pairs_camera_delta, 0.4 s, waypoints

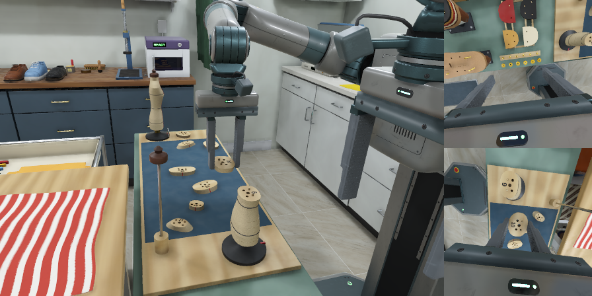R 5 33 707, -4 91 41, -98 5 -21, 48. L 191 85 352, -3 92 40, -27 -39 88, 128. Base. Camera 509, 3 -92 -40

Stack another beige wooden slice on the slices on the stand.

R: position x=+54 y=+38 z=-70 rotation rx=-0.3 ry=-1.9 rz=-0.9 grip=-4 | L: position x=+0 y=+0 z=+0 | base forward=+0 left=+0 turn_left=+0.0
